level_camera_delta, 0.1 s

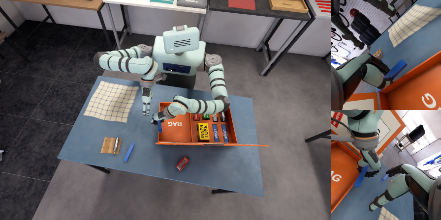R -72 690 412, 0 100 0, -16 0 -99, 81, tips 13 -10 103, 18 89 104, 3 90 105. L -21 776 362, -1 100 0, 99 1 14, 15, tips 13 -25 104, 17 -52 105, 4 -53 105. Base. Camera 879, 2 87 49, 100 -2 0

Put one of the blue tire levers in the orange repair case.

R501500501500500500500 L501500501500500500485t501483493i500512496m500506498 B517531500
